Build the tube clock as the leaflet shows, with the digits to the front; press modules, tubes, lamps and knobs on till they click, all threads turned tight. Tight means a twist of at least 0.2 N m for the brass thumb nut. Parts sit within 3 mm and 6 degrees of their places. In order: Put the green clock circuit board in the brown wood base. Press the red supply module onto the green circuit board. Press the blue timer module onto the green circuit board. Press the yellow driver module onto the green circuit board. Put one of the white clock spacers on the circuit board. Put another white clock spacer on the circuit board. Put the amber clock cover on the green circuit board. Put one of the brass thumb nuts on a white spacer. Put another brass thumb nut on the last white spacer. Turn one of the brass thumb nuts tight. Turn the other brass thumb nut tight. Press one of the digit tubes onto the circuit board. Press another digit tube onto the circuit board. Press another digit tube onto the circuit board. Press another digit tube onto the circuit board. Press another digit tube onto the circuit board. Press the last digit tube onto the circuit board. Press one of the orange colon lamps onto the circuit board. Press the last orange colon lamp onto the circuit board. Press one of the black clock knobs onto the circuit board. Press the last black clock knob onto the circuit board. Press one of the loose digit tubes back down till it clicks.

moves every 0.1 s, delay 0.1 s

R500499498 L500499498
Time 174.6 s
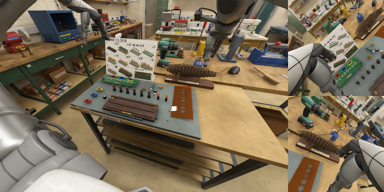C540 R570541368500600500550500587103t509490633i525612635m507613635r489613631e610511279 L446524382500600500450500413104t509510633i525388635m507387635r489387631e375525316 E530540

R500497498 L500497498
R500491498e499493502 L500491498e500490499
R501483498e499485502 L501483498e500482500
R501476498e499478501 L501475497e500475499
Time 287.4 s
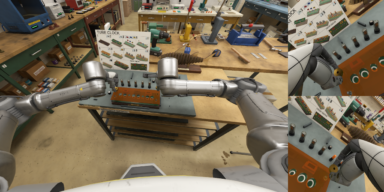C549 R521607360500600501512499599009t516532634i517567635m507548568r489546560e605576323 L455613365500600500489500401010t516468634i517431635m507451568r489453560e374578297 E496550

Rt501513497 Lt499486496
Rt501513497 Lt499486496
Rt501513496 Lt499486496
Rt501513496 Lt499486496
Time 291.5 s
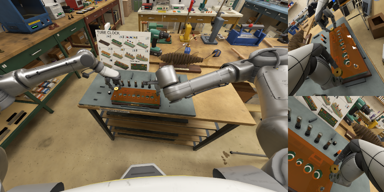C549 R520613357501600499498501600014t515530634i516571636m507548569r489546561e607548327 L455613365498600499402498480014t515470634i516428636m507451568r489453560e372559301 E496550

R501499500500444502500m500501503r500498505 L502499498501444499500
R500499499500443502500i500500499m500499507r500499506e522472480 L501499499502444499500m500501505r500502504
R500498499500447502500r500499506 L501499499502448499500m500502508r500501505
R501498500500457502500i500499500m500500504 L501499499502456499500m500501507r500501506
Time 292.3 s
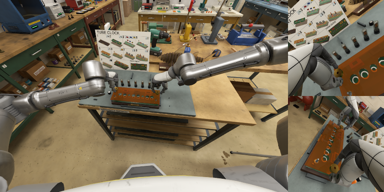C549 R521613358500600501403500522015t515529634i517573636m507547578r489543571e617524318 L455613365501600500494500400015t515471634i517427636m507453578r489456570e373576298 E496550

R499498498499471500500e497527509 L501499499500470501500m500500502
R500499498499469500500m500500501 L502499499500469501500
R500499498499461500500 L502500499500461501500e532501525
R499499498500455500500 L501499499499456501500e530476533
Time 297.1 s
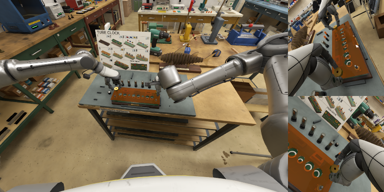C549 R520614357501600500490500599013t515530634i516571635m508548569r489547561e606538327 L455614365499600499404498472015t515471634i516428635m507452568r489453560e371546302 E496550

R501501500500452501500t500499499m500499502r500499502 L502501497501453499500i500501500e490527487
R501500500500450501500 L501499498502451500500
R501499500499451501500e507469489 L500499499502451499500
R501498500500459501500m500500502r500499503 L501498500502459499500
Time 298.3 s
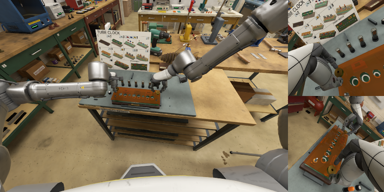C549 R520613358500600501400500509016t515527635i516573635m507547578r489544570e592496322 L455613365500600500508500400014t515471634i516427635m507454577r489457570e375562303 E496550

R502501498499489500500e498509506 L501499499500489501500m500500502
R500501498499488500500m500500501r500500501e493506506 L500499499500489501500m500500502
R499500499500488500500 L500499499500489500500m500499502
R500499499500489500500m500500501e492505506 L500499499500489500500
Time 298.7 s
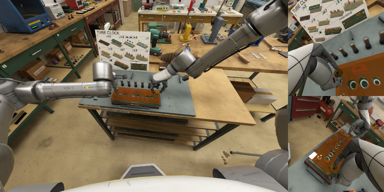C549 R520613357500600500400500492015t515528634i516573635m507547579r489544571e592499323 L455613365500600500524500403014t515471634i516427635m507454579r489457571e377564306 E496550

R499498499500482500500e491508508 L500499499500482500500
R499499499500465500500e487519515 L501500499500465500500e529497523
R501500499500459500500e485525517 L501500499500458501500e533484528
R502501501499473500500 L501498500500473502500
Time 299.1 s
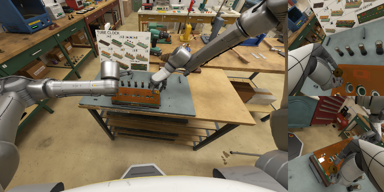C549 R520613358500600501410500457015t515528634i516573635m507547580r489544571e588503327 L455613365501600500557499418015t515471634i516427635m507453580r489457571e384565311 E496550

L500499499500491501500
hold
L499498497
R500499498
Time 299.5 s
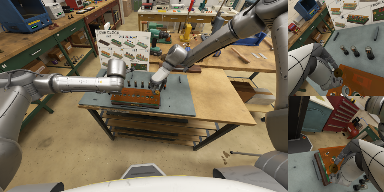C549 R520613357500600500417500444015t515528634i516573635m507547580r489544571e586506329 L455613365500600500569500428015t515471634i516427635m507453580r489457571e389562315 E496550

Rt500502500 Lt500499500i500501500
R501500499500503500500t501504500i500496500e504505501 L501501500500503500500t501497500i500504500e499494501
R500500499500508500500e510506499 L501501499500508500500t501494499i501506499r500500499e495487499
R500500498500525499500t500503499i500498499e529510493 L500499499500524500500t500501500i500501500r499500500e481477492
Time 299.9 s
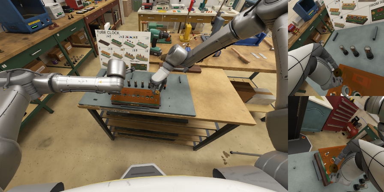C549 R520614357500600500415499447012t515531634i516571635m507547580r489544571e587507329 L455614365500600500567500426012t515469634i517429635m507453580r489457571e389561315 E496550

R500500498500543499500t501513496i502488496m500500498r500500498e543511485 L500499498500543500500t501492498i501509498r500500499
R501499498501554500500t502524492i503479493m500500496r500500497 L499498498500554500500t502479494i503520493m500500497r500499497e458489468
R500498498501557501500t504532487i505471488r500500497 L499498498500557499500t503468488i505530487r500500497
R499497499501558501500t503530487m500500497r500500497 L498498498500558499500t503470488i505531486m500500496r500500497
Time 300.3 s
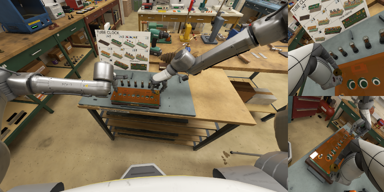C549 R520614357501600500400501504007t516534634i517569634m507547577r489544569e600509324 L455614365499600499513499401008t516466634i517432635m507453578r489456569e377553308 E496550

R499498499501558501500t503531487i505471488m500500497r500500497e505496495 L499499499500558499500t503470488m500500497r500500497e474477474
R499498499501554501500t503532487i505473489m500500497r500500497e502504501 L499499499500555498500t502473489i504529488m500500497r500500497
R500498499501550500500t503530488i504476490m500500497r500501497e502516506 L499499499500550498500t502475490i502526489m500500497r500499497
R500498498500546499500t503527490i502480492m500500497r500501497 L499499499500546498500t502478492i502523491m500500497r500499497
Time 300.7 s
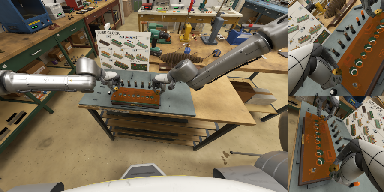C549 R520614358499600500432500574008t516533634i518567634m507547574r489544565e604507321 L455614365499600499439498421007t516466633i517432635m507453574r489456565e367545298 E496550

R500498498500542499500t502521493i501485495m500500497r500501497 L499498500500542499500t501482494i503519493m500500497r500499497
R499498498501540499500t502516495i500488496m500500497r500501497 L499498501500539499500t501485496i503516495m500500497r500499497e514487514
R499498499501542499500t501514496i500490497m500501497 L499498501500541500500t500487497i502515496m500500497e512518515
R499499500500548499500t501511497i501491497r500501499 L500498500500548500500t500488497i502513496m500499498r500499499
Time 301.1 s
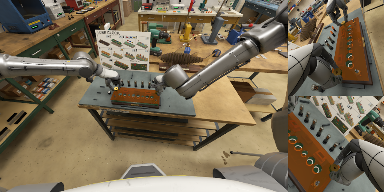C549 R520614357499600500486500599008t516533634i517568635m507547570r489546561e598511326 L455614365499600500405499468008t516466634i517432635m507453570r489455561e370534301 E496550

R499499500500554499500t501512496 L500499499499555499500t500491497i502511497m500499498r500499499
R499498499500558499500t502515496i501489497m500501499e446500517 L501499499499558499500t500495498i502509497m500499499
R499498498501549498500t503521493i502485495 L502498499499550500500t499497499i501507498
R499498498501528498500t503527490i503479492 L502498499499529500500t500494499i501509498r500500501
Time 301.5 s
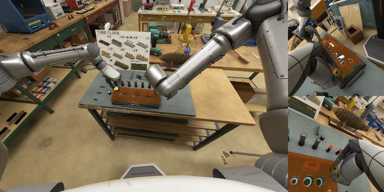C549 R521614357498600500558501582009t516533634i517568635m507549568r489546560e581511332 L455614365500600501409500542009t516467634i517431635m507452568r489454560e379545310 E496550

R500498499500510499500t503525491i503480492 Lt500486496i502515495m500500502
Rt503524492 L501498498t502477492i504523491
Rt503523492i504480493 Lt501479493i503521492m499500500
R500498499t502518495i502486496 Lt500488497i501512497r500500499
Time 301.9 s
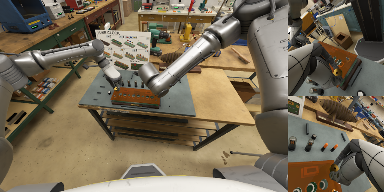C549 R521614357499600500570501572008t516533634i517568635m507549567r489546560e575512334 L455614365500600500417500556009t516467634i517433635m507452569r489454561e385547314 E496550

Rt502516495i502487496 Lt500492498i501507498
Rt502517495 L501498498t499493498m500500499
Rt501511497i501491497r500501499 L501498498t499494499i501505499
Rt501510498i501493498 Lt500495499m500500501r500500501
Rt501510497i501492498 Lt500494499m500500502r500500502
Rt501507498i501496499 Lt499495499i500503499m500500503r500501502
Rt501505499i501497500m500500501r500499501 Lt499497499i500502499r500501502
R500498499500497500500t500502500i500499500 L501498499500497500500t500498500i500501500m500501500r500500499
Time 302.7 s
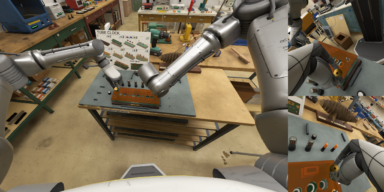C549 R521614357500600500570500572010t516533634i517569635m507549567r489547560e574511334 L455614364500600500417500556011t515469634i517432635m507452569r489454562e385547314 E496550

R500498499500492500500t500500501i500499500m500500499r500501500 L501498499500492500500t500500499i500500501m500500498
R501498500500476500500t500499500i500500499m500500499r500501499e517499495 L500498499500476501500t500501500i500499500
R501499500500457500500 L500499499500457501500e473488479
R502499498500449500500t500500499i500501499 L500499498501448500500t500501500i500499499
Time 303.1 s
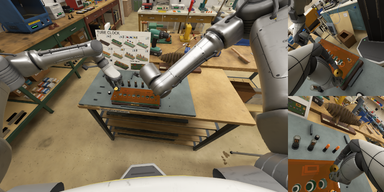C549 R520614357500600500558500582012t515531635i517570635m507549567r489547560e577511333 L455613365500600500409500543012t515470634i517431636m507452568r489454561e382546311 E496550

R502499497500449501500t500500499i500502500e549504484 L500498499502449500500t500502500i500498500e475474476
R502500499500453501500 L501498499501453499500
R502500500500457501500t500499500i500500501e539503483 L501498500501458499500e489479486
R502500499500461501500t500498500m500499503r500498503 L501500498501462499500m500500503r500501502e492491490
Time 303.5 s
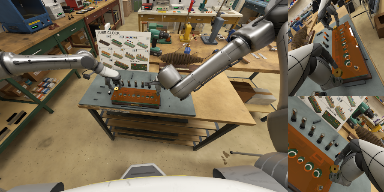C549 R520613358501600500492500600014t515530634i517571635m507549567r489547559e595511328 L455613365498600499404498473015t515472634i517428635m507452568r489454561e371536302 E496550

R501499499500461501500 L501499497501462499500m500501506r500501505
R501500499500458501500r500499502e526505486 L501500497501458499500m500499505r500501506
R500500499499453501500i500501500m500500502r500499505 L501499499501453500500m500499504r500501505
R500499499499448501500m500497505r500499506 L501499500502448500500m500500502
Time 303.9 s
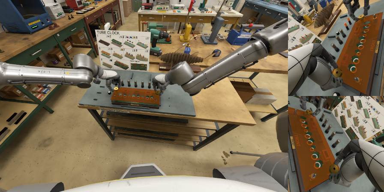C549 R520614357501600500439501579015t515528634i517571635m507548570r489545562e606511321 L455613365499600498433498426016t515472634i517427636m507453573r489455566e368538298 E496550

R500498500500445502500m500499507r500499506 L501499500502445500500m500500502e519526521
R500498500500443501500r500499504e465482512 L501500499501443500500m500500502r500500502
R500498500499443501500m499501504r500499503e463495519 L501499499501443501500m500500502
R500498499499442500500e471514522 L501498500501442502500m500500502
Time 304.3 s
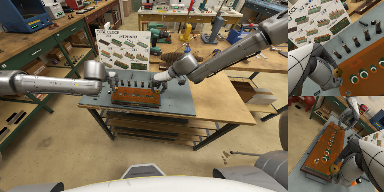C549 R520613358500600502401500515015t515528634i517572636m507546576r489544569e601504322 L455613365501600499503499400016t515472634i517427636m507452576r489456569e373548305 E496550

R501500498499445499500m500500502e480531522 L501500499500445502500m500500502e546507535
R503500499499463499500t500501500m500501502 L502499499500463502500t500499500m500500502r500501501e534498524
R502500499498485499500 L501497498500484502500
Lm500500502
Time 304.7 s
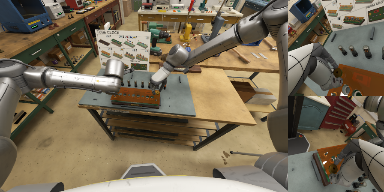C549 R520614357499600501415500447015t515528634i517573636m507547579r489543571e592511328 L455613364501600500567500426016t515472634i517427636m507452578r489456570e388551316 E496550

hold
hold
R500500500500500500500
L500501501
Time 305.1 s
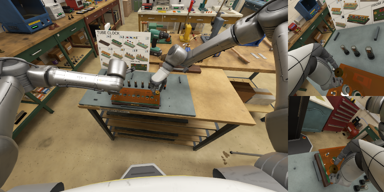C549 R520614357500600500417500444015t515529634i517573636m507547580r489543571e592512329 L455613365500600500570500428015t515471634i517427636m507452580r489457571e390551317 E496550

R500499499 L500501501
hold
hold
hold
